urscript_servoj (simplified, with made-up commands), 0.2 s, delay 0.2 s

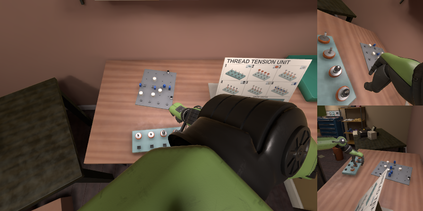R joints -42 36 125 -48 34, 271 -303 89, -1 -12 -99, 100 -7 0, 14, tips 15 26 124, 15 67 125, 6 43 74, -10 40 66. Torso joints 849. Base. Head -40 62. Camera 99 -42 785, 36 -30 -88, -64 -77 0
servoj([-0.7347, 0.6230, 2.1826, -0.8462, 0.5914])
rq_move(217)
set_thumb([0.015, 0.026, 0.124])
set_index([0.015, 0.067, 0.125])
set_middle([0.006, 0.043, 0.074])
set_ring([-0.010, 0.040, 0.066])
set_torso([0.849])
set_base([0.000, 0.000, 0.0000])
set_head([-0.6983, 1.0818])

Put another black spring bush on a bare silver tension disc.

servoj([-0.5551, 0.5992, 2.0682, -0.9874, 0.7773])
rq_move(218)
set_middle([0.007, 0.044, 0.073])
set_base([0.000, 0.000, -0.0001])
set_head([-0.6968, 1.0819])
